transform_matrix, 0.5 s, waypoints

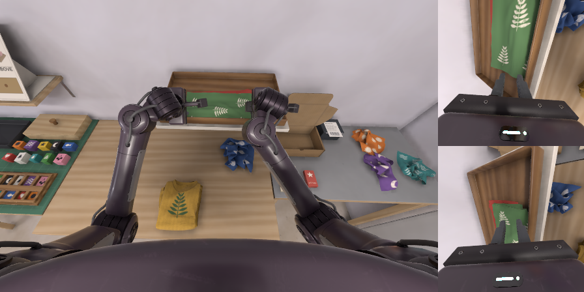R 602 -129 1210, 71 0 -71, -71 -1 -71, 23. L 602 126 1209, 71 -5 -71, -71 0 -71, 26. Base. Head 0 55. Camera 128 1 1643, 57 0 -82, 0 -100 0
right matrix: 0.004 -0.708 0.706 0.602 -1.000 -0.007 -0.001 -0.129 0.006 -0.706 -0.708 1.210; gripper: 0.023
left matrix: -0.036 -0.706 0.707 0.602 -0.999 -0.002 -0.053 0.126 0.038 -0.708 -0.705 1.209; gripper: 0.026
base: 0.000 0.000 0.000
head: 0.000 0.960

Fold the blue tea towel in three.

right matrix: 0.013 -0.692 0.722 0.579 -1.000 -0.019 -0.001 -0.137 0.015 -0.722 -0.692 1.233; gripper: 0.027
left matrix: -0.029 -0.697 0.717 0.580 -0.998 -0.014 -0.054 0.131 0.047 -0.717 -0.695 1.234; gripper: 0.030
